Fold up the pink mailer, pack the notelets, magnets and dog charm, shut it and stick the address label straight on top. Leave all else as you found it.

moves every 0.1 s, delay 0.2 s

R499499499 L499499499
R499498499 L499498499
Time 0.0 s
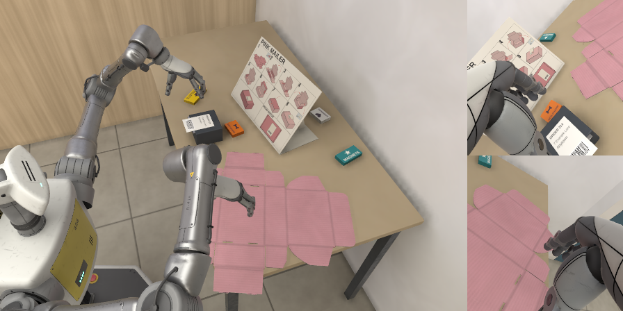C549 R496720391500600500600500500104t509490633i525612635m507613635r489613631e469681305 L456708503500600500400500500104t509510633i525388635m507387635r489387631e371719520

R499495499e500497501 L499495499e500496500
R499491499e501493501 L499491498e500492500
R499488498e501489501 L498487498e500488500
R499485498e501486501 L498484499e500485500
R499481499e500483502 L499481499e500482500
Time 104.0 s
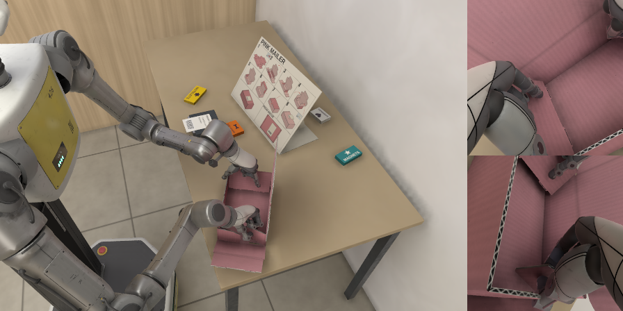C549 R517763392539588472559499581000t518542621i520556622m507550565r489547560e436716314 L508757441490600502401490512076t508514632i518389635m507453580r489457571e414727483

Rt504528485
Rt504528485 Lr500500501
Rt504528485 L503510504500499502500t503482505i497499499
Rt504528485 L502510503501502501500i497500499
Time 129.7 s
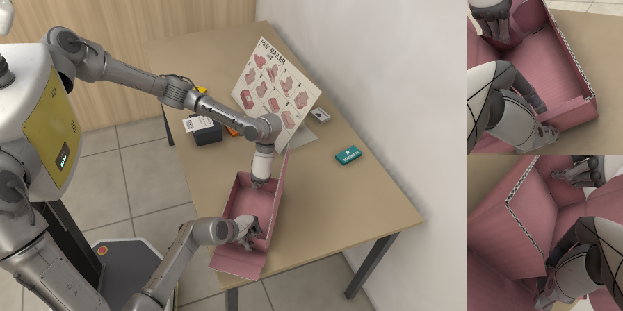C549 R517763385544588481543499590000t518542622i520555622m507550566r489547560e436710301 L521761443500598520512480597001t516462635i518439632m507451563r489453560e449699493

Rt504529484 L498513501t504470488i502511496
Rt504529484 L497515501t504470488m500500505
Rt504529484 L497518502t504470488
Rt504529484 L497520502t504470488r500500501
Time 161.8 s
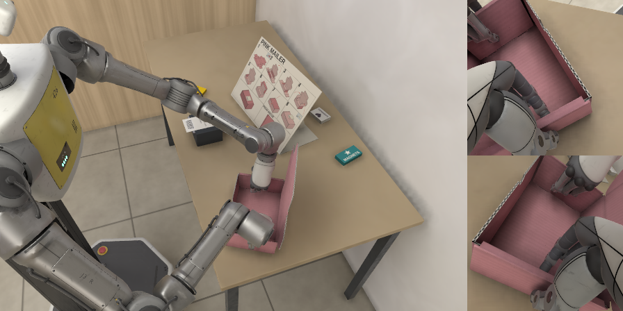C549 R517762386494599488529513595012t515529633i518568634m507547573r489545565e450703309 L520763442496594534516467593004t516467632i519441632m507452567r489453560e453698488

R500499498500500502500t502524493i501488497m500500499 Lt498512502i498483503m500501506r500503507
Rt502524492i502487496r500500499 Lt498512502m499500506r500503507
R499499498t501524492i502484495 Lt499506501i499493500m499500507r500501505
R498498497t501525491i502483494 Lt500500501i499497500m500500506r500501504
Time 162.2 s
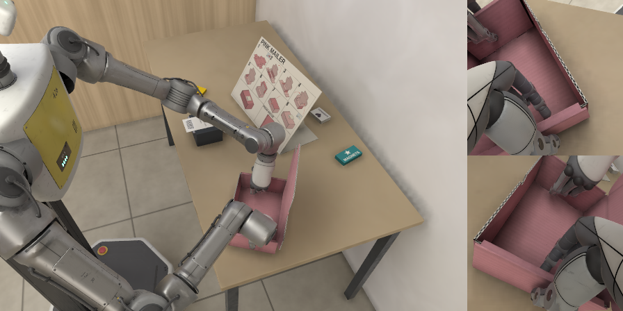C549 R517761386491599487529515595009t516532634i517568634m507548573r489545565e451702310 L520763441496594534516467593022t514477633i517425635m507452572r489455566e453698488

R498498497500500500500t501525491i502483494m500499498 Lt500498500m500501505
R499498498t502526490i503482493 Lm500500502
R499498499t502527489i503481492r500500499 Li500499500m500500501
R499497498t502528489i503480492
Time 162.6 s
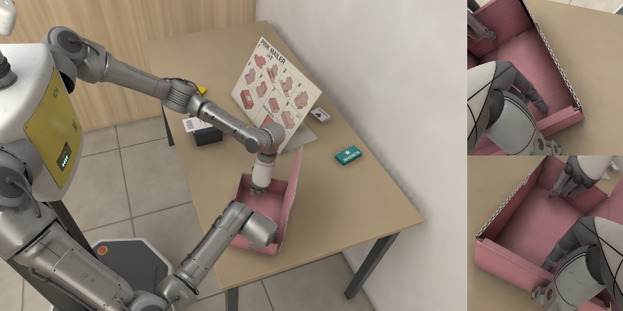C549 R517761384491599487529515595009t516533634i517567634m507548573r489545564e451702309 L520763441496594534516467593027t514479634i516421635m507453579r489457571e453698488

R498497498t502529488i504479492
R498498497499500500500t502530487i504479491m500500498r500501499
Rt502531487i504478491
R499499498t502532487i503476490
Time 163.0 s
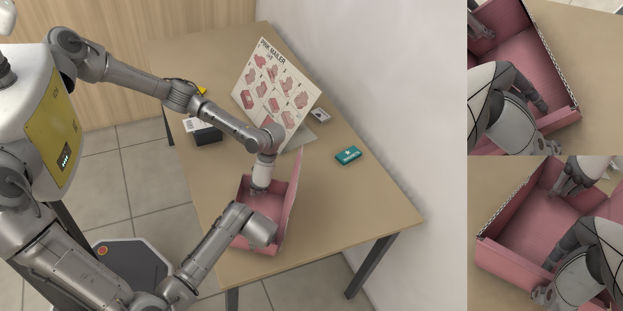C549 R517761384491599487528515595008t516533633i517566634m507548572r489545563e451702308 L520763441497594534516467593026t514479634i516419635m507453580r489457571e453698488

Rt502532486i503475489
Rt503533485i503474488
Rt503534485i504473488m500499498r500500499
Rt502535484i505472488 Lr501500500
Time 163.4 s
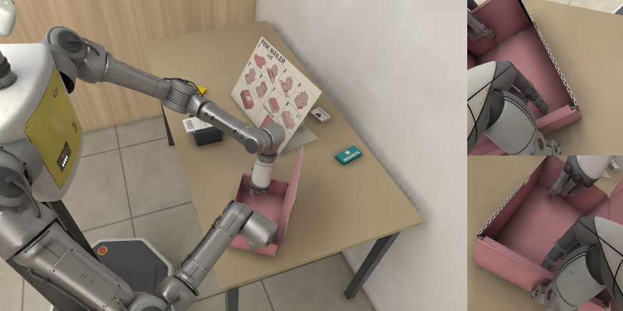C549 R517760383491599486529516594008t516534633i518567634m507550571r489546562e451701308 L520763441497594534516467593026t514479634i516419635m507453580r489456571e453698488

Rt503536483i506472487
Rt503537482i505471486
Rt503538482i505470486m500499498 Lr500501500
Rt502532486i505475489r500501499
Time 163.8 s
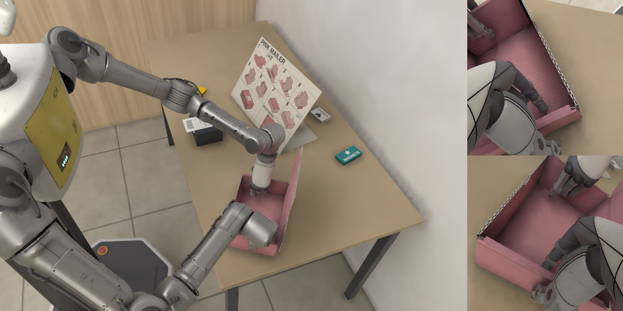C549 R517761383491599486528516595008t516534633i517567634m507550570r489546561e451701308 L520763441497594534516467593026t514479634i516419635m507453580r490456572e453698487

Rt500524491i502483494
Rt499517494i502489497
Rt498514495i501493498m500499498
Rt498511497i501495499
R499501499t498509497i501496499 Lr499501499
R499502499t497507498i500497499
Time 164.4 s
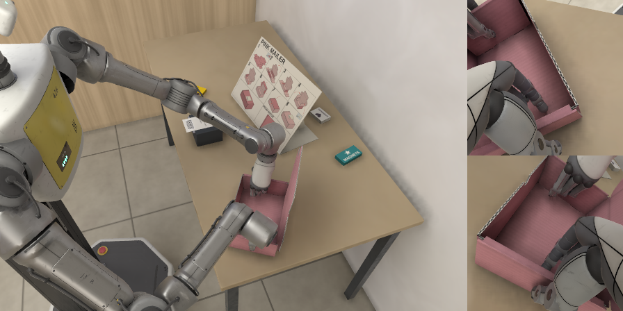C549 R517761383491599486528516595009t516533633i517568634m507550569r489547560e451701308 L520763441497594534516467593026t514479634i516419635m507453580r490456572e453698488

R498502499t497506498i500497499
R498501499t496505498i500497499
R499501499t497504499
R499501499t496504499i500498500 Lr501501499
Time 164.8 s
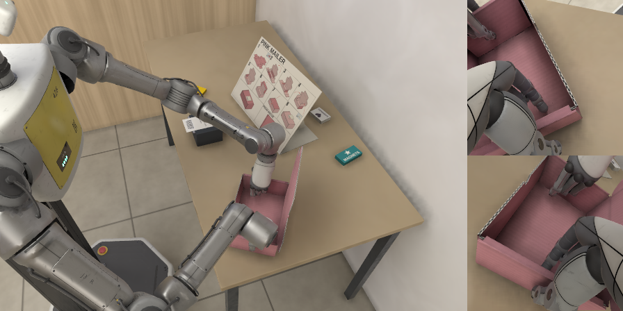C549 R517761383491599486528516595010t516534633i517570634m507549567r489547560e451702308 L520763441497594534516467593026t514479634i516419635m507453580r489457571e453698487

Rt496504499m500499501
Rt497505499i501497500
Rt498514496i502488497m500499503r500499502
R499500499t500528489i504474490
R499499499t502539481i506463482m500499502r500499501
R498499499t502539481m500500501r500500499
R498498499t502540480i506463481
Rt502540480m500500501r500501499
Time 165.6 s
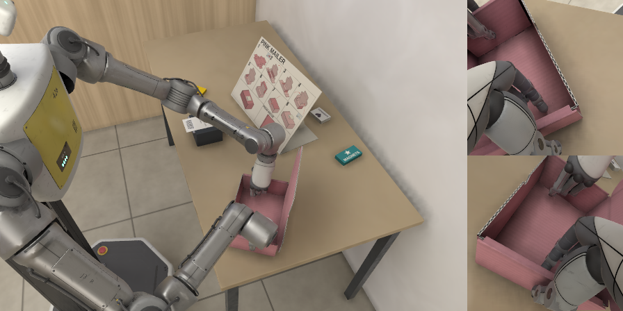C549 R517761383491599486528516595007t516535633i517568634m507549568r489546562e451702308 L520763441497594534516467593026t514479634i516419635m507453580r489457571e453698487

R499498499t502539480i506467483m500499501 Lr500499500
R499498499t502539479i505471484
Rt502539479i505473485r500500499
Rt502540479i505475486
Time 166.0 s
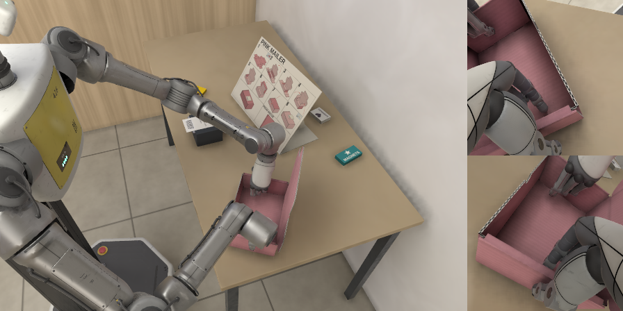C549 R517761383491599486528516594002t516537633i518560633m507550567r489547561e451701308 L520763441497594534516467593026t514479634i516419635m507453580r489457570e453698488

Rt502539479 Lr500501501
Rt500532484i504480489m500499501
Rt498525489i502487494
Rt497517493i501494498
Rt496513495i501499499
Rt495510496i500501500
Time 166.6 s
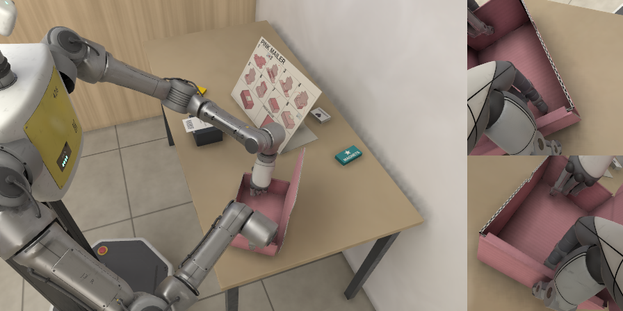C549 R517761383490598485528517594002t516537633i518560633m507551567r489547560e451701308 L520763441497594534516467593026t514479634i516420635m507453580r489457571e453698488

R499500500t495508497i500502500
R499501500t496507498i500502501m500498501
R499502500t496506498i500502501
R499503500t500507499i499499500
Rt500506499
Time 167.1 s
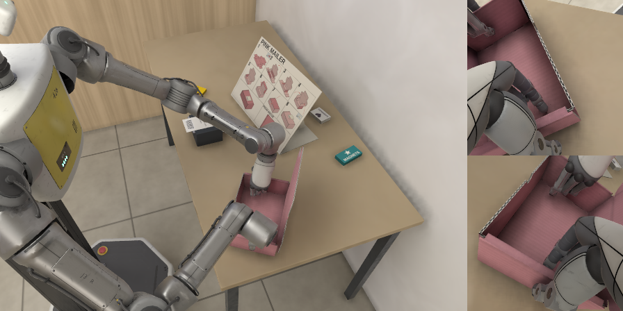C549 R517761383491599486528517594004t516536633i518563634m507550567r489547560e451701308 L520763441497594534516467593026t514479634i516420635m507453580r489457572e453698488

R499502499t500506499
Rt500506499
Rt500506498i500501500r500500501
Rt500506498m500499502
R499499500500500500500t500506498
Rt500506499 Lr499500500
Rt500505499i500499500 L499499500
R499500500t500506499m500499502
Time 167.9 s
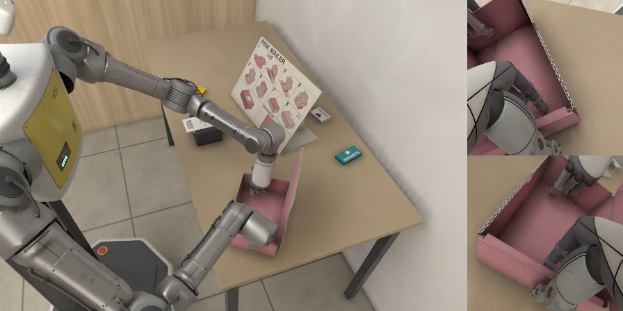C549 R517761383491598485528517594004t516536633i517563633m507550567r489547561e451701308 L520763441497594534516467593026t514479634i516420635m507453580r489457572e453698487

Rt500506498
Rt501515495i501491497m500498503r500499502
R499500500t503529488i504478490m500498504 Lr501500499
R499499499t505540479i506469482m500499503r500500501
R498499499502501501500t505540479m500500501r500500499
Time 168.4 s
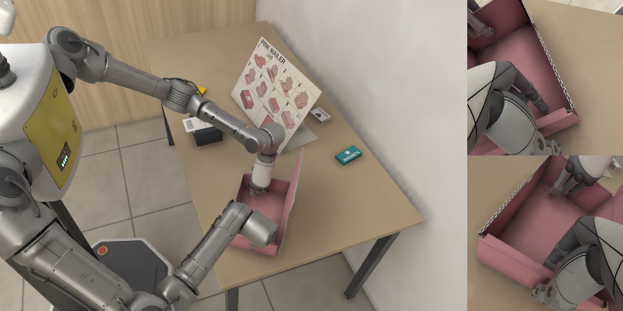C549 R517761383491598485528517594002t516536634i518561633m507549567r489546561e451701308 L520763441496594534516467593026t514479634i516420635m507453580r488457572e453698488

R498499499t505541479i506470483r500501498
R498498499t505540478
Rt505540478
Rt506540478m500499500
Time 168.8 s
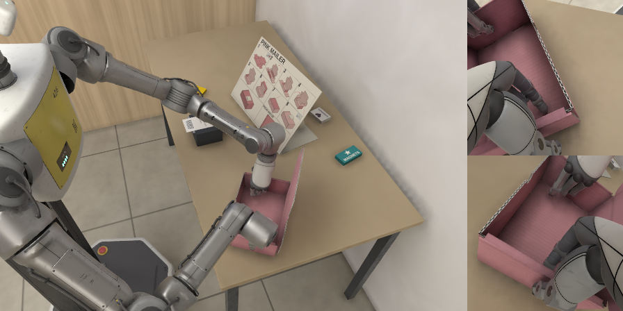C549 R517760383490599486529516594000t517538633i519557632m507550568r489546561e451701308 L520763441497594534516467593026t514479634i516420635m507453580r489457571e453698488

Rt505540478 Lr500500501
Rt505540478
Rt506540478
Rt506540478 L499495500t501497500i500503500
Rt506540478 L499488500t501495500i500504500
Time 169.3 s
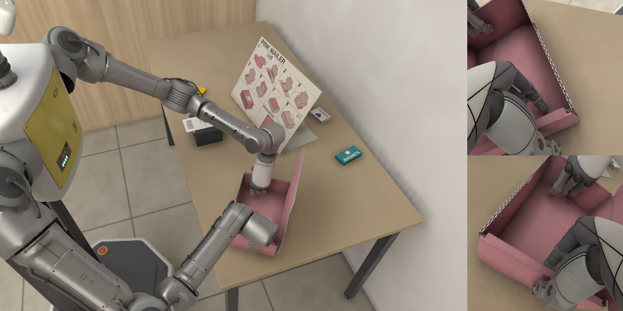C549 R516760383490599486529516594000t517539633i518557632m507550567r489547561e451701308 L520763441496594534516467593026t514479634i516420635m507453580r489456571e453698488

Rt506540478 L498479499i500504500
Rt505540478 L498471499t501496500i500504500
Rt506540478 L498467499t501497500i500504500
Rt506540478 L498465497499498500500t501497500i500504500
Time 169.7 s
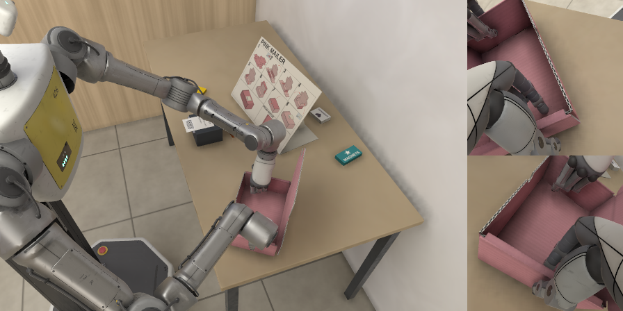C549 R517760383490599486529516594000t517539633i518557632m507550567r489547561e451701307 L520758441497594534516467593021t514475634i516423635m507453580r489456572e453697489

Rt506540478 L497467493494493498500t501497500i500504500
Rt506540478 L495474489487484496500t501496500i500504500
Rt506540478 L492481485482476494500i500504500
Rt506540478 L490484482479471493500t501496500i500505500
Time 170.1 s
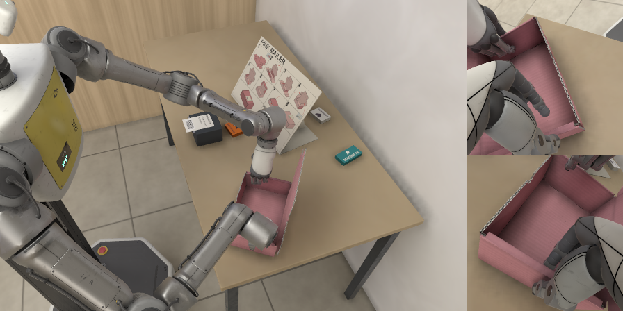C549 R517760383490599487529516594000t517539633i518557632m507550567r489547561e451701307 L519742438497596528508473596014t515471634i517428635m507453580r489456572e451696495

Rt506540478 L488488478478470493500i500505500
Rt506540478 L486494472480472493500t500497500i500505500
Rt506540478 L484499466483473494500t500497500i500505500e455543477
Rt506540478 L482503461485473494500t501496500i501505500e453544463
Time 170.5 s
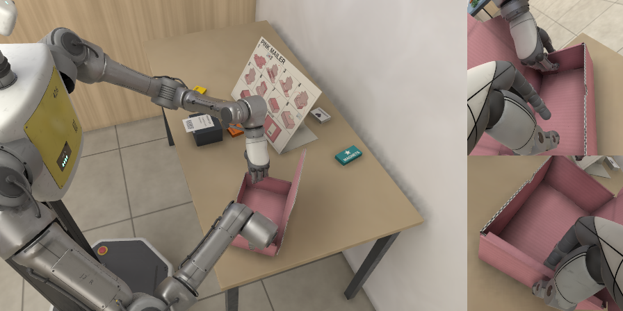C549 R516760383490599486529516594000t517539633i518557632m507550567r489547561e451701307 L516737430500600500470500596008t516467634i517433636m507453580r489456572e439706498

Rt506540478i506472484 L481505458487473494500i501505500e450541452
Rt506540478 L481506457487473495500t501496500i501505500e450535448
Rt506540478 L482506459488476495500i500505500e459524458
Rt506540478 L485507462492483496500t500497501i500505500e473513473
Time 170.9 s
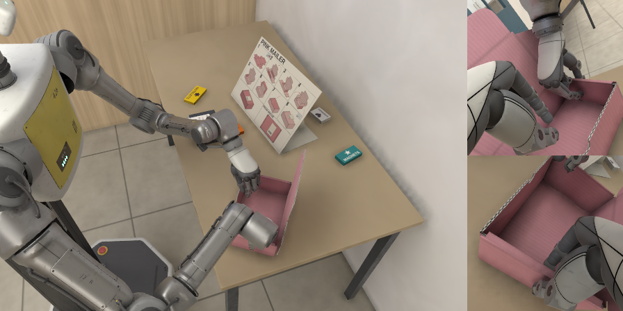C549 R516760383490599486529516594000t517539633i518557632m507550567r489547561e451701307 L509737413513597480437523574001t516463634i518439636m507453580r489456572e418725485

Rt506540478 L488509465495491497500t500496500e488505485
Rt506540478 L490511469t501496500e501500495
Rt506540478 L491510473i500501500e508498500
Rt506540478 L493508478500500500500t501494498i501504498m500500499r500500498e510497502
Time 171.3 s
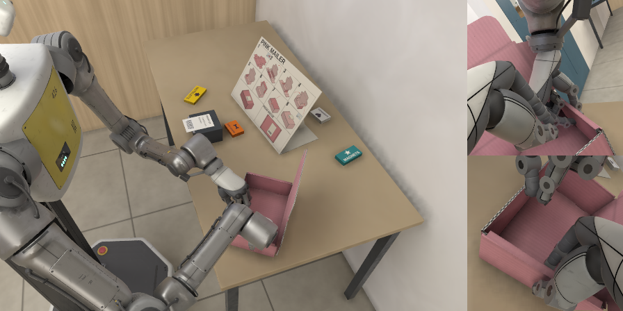C549 R516760382490599487529516594000t517539633i518558632m507550567r489547561e451701308 L504740397524593472421535551000t517459635i518445636m507453580r489456572e406731472

Rt506540478 L495506485m500500497r500500497e509497502
Rt506540478 L497502493m500500496r500500497e505498501
Rt506540478 Lr500500497e502499501
Rt506540478 Lt500496499i500505499m500500497r500500497
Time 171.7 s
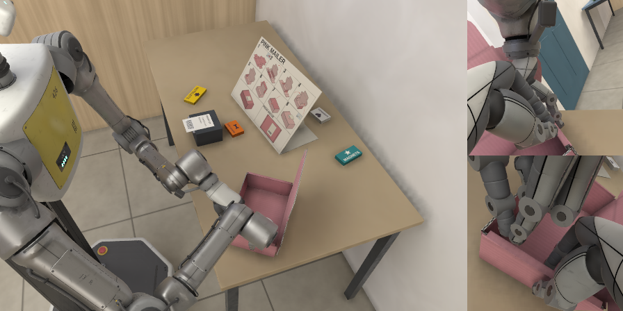C549 R516760383490599486529516594000t517539633i518558632m507550567r489547561e451701308 L501744386524593472421535550000t517457634i518445635m507453578r489456570e409730472

Rt506540478 Lr500499497
Rt506540478
Rt506540478 Lm500500499
Rt506540478 L498502501i501504499e503499505
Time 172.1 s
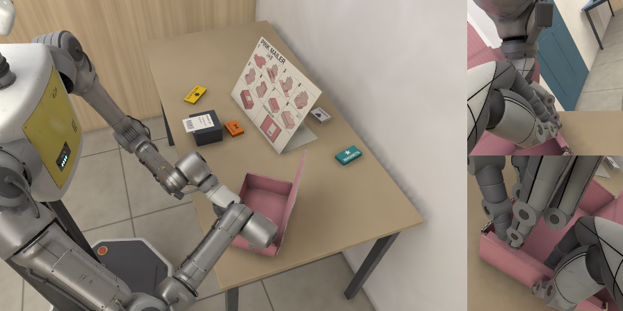C549 R516760383490599486529516594000t517539633i518558632m507550567r489547561e451701308 L501744386524593472421536551000t517458634i518445635m507453574r489456566e409730472

Rt506540478 L498505501500501500500e506497510
Rt506540478 L498507501500502500500i501503499e507496512
Rt506540478 L498507502500502500500e506496512
R499499501499500500500t506540478 L498507502t501496499e503498508
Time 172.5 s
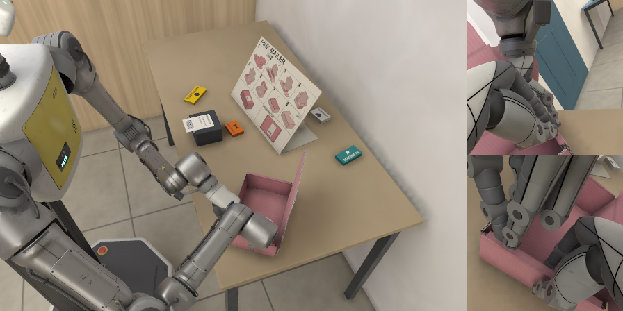C549 R516760383490599487529516594000t517539633i518558632m507550567r489547561e451701308 L501745386524593472422535551000t517458634i518445635m507453574r489455565e410730474

R499499501498500501500t506540478 L499510502t501494498i501506498m500500501r500500501
R499499501497500501500t506540478 L499514502t504481492i504520491
R499499502497500501500t506540478i506471483 L500517502500500500500t507467482i507535479m500500499r500500499
R500499502497500501500t505539478 L501520502t508464477i510540473m500500497r500499497
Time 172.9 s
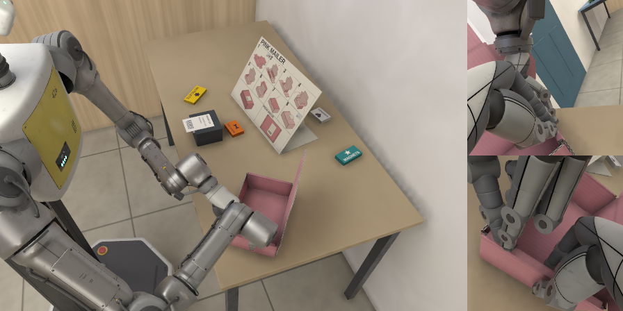C549 R516761382490598485529518594000t517539633i518558633m507550567r489547561e452701308 L500747387524593472423536552000t518456634i519445636m507453574r489455566e411729477

R500499502497500501500t505539478 L502522501t507467478m500500497
R499499501498500501500t505539478 L502520500t506476484i509536478m500500497r500499497
R499499501t505539478 Lt506471481i510542473m500500497r500499497
Rt505539479i506470482 Lt507470481i510542473m500500497
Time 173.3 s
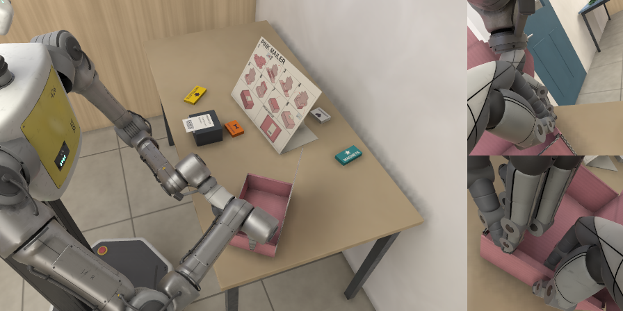C549 R517761383489597480529523593000t517539633i518559633m507550568r489547561e453700310 L500749388525592470423537552000t519449630i518442636m507453572r489455564e409729478

Rt505539479 Lt507469482i510542473m500499498r500499498
Rt505539479 Lt507468482
Rt505539479 Li510543473m500499499
Rt504532485i505475487 L501518500t507469482
Rt501513496i501490496 L501510499t503485494i505527487m500500502r500501502
